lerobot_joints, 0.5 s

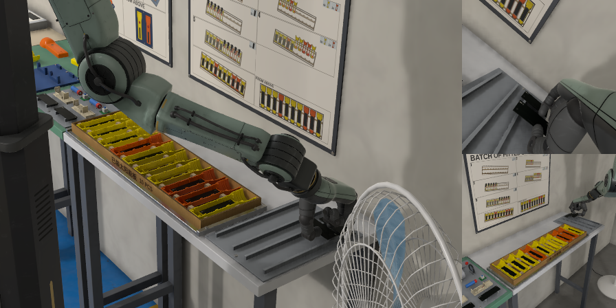R joints 86 17 59 41 -54 -73, 242 -537 21, 6 -8 -100, 85 -52 9, 10, tips 22 35 129, 24 75 131, 8 53 82, -13 49 73. Torso joints 829. Base. Camera -1048 -806 870, 83 31 -46, 36 -93 2
{"j1.pos": 85.9, "j2.pos": 16.6, "j3.pos": 59.1, "j4.pos": 40.6, "j5.pos": -54.3, "j6.pos": -73.0, "grip.pos": 8, "thumb_x.pos": 22.3, "thumb_y.pos": 35.3, "thumb_z.pos": 128.7, "index_x.pos": 23.5, "index_y.pos": 75.4, "index_z.pos": 130.6, "middle_x.pos": 8.2, "middle_y.pos": 52.5, "middle_z.pos": 81.7, "ring_x.pos": -13.3, "ring_y.pos": 49.3, "ring_z.pos": 72.9, "t1.pos": 828.9, "forward.pos": 0.0, "left.pos": 0.0, "turn_left.pos": 0.0}

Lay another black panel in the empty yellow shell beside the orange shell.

{"j1.pos": 83.0, "j2.pos": 7.1, "j3.pos": 78.7, "j4.pos": 40.1, "j5.pos": -70.5, "j6.pos": -83.0, "grip.pos": 0, "thumb_x.pos": 22.3, "thumb_y.pos": 38.4, "thumb_z.pos": 127.4, "index_x.pos": 24.4, "index_y.pos": 72.4, "index_z.pos": 129.7, "middle_x.pos": 8.2, "middle_y.pos": 52.5, "middle_z.pos": 81.0, "ring_x.pos": -13.3, "ring_y.pos": 49.3, "ring_z.pos": 72.7, "t1.pos": 828.9, "forward.pos": -0.1, "left.pos": 0.0, "turn_left.pos": 0.0}
